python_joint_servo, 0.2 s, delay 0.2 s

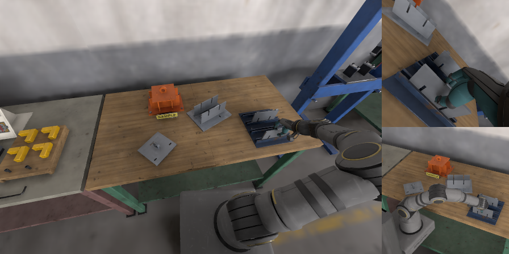R joints 83 44 40 98 23 28 -84, 443 -307 72, 8 1 -100, 99 15 8, 18, tips 13 24 105, 20 55 106, 5 55 105. Torso joints 581. Base. Camera 14 154 696, 61 -3 -79, -5 -100 0
arm.servo_j([1.446, 0.766, 0.694, 1.704, 0.403, 0.496, -1.462])
arm.gripper.move(0.018)
arm.move_thumb(0.013, 0.024, 0.105)
arm.move_index(0.020, 0.055, 0.106)
arm.move_middle(0.005, 0.055, 0.105)
torso.move(0.581)
base.move(0.000, 0.000, 0.000)

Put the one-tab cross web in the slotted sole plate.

arm.servo_j([1.444, 0.777, 0.693, 1.704, 0.401, 0.486, -1.468])
arm.gripper.move(0.013)
arm.move_thumb(0.013, 0.028, 0.105)
arm.move_index(0.020, 0.050, 0.106)
arm.move_middle(0.005, 0.052, 0.105)
